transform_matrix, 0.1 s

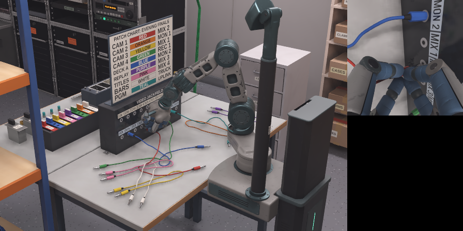R 593 29 942, 53 -2 -84, 58 -72 38, 6, tips 0 -16 154, 9 0 152, 0 9 152, -14 0 155. Base. Camera -863 1605 2016, 58 -69 -43, -77 -64 0
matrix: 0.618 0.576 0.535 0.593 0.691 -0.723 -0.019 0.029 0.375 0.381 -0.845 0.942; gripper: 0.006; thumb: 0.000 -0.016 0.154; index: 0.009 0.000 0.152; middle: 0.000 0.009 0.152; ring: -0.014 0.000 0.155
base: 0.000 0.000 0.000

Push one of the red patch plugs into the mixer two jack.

matrix: 0.617 0.576 0.536 0.598 0.690 -0.723 -0.019 0.029 0.377 0.382 -0.844 0.942; gripper: 0.000; thumb: 0.000 0.001 0.144; index: -0.013 0.000 0.136; middle: 0.000 -0.013 0.137; ring: 0.014 0.000 0.135
